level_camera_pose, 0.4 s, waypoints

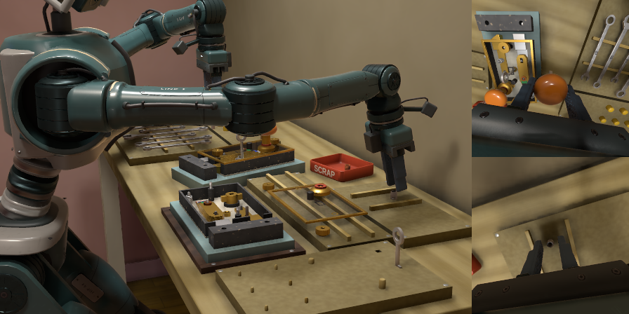R 303 423 1270, 19 98 5, 25 0 -97, 28. L -65 312 1610, -1 100 0, -32 0 95, 51. Base. Camera 460, -1 27 96, 100 3 0
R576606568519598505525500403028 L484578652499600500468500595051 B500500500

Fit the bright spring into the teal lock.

R574611568519598505525500403028 L484578652500600500468500595041
